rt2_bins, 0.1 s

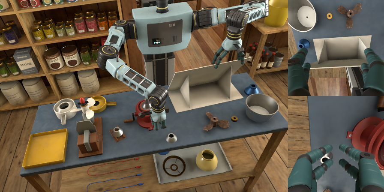R 532 -130 918, -10 -3 -99, -99 -11 10, 13, tips 18 -15 131, 19 14 132, -19 14 131, -19 -14 131. L 386 258 1131, 0 0 -100, 0 -100 0, 112, tips 19 66 131, 19 -66 131, -19 -66 131, -19 66 131. Base. Camera 1227 -234 1783, -73 5 -68, 14 99 -8

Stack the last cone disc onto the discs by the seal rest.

0 129 143 120 128 125 128 226 128 128 128 128 128 128 128 128 128 128 128 128 128 128 128 128 128 128 0 128 128 128 128 128 128 128 128 128 128 128 128 128 128 128
